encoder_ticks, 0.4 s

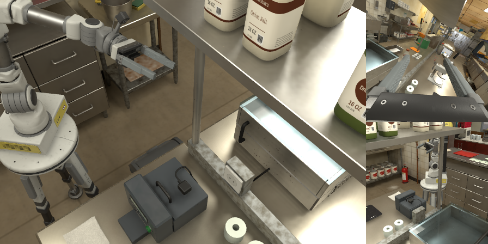R joints 74 -5 67 100 83 -19 85, 601 -119 1457, 90 -44 -6, -40 -86 33, 80. Torso joints 311. Camera 748 -754 2051, -9 62 -78, 99 14 0
2889,1986,2815,3187,2988,1828,3017,80,311

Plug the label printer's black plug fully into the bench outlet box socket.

2834,2099,2740,3194,2663,2008,2839,80,310
